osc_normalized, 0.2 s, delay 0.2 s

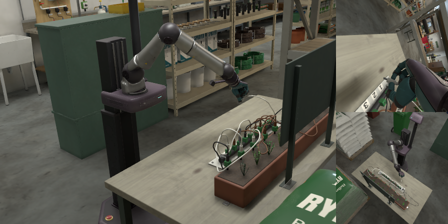R 508 359 163, 36 13 -92, -36 93 -1, 0, tips 18 36 106, 19 58 108, 6 45 63, -10 43 56, -22 42 51. Base. Camera 1397 -1200 845, -63 68 -38, 75 66 -6

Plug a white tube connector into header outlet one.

[0.148, 0.120, 0.024, 0.055, -0.207, -0.064, 1.00, 0.000, 0.000, 0.000, 0.000, 0.000, 0.000, 0.000, 0.000, 0.000, 0.000, 0.000, 0.000, 0.000, 0.000, 0.000, 0.000, 0.000, 0.000]
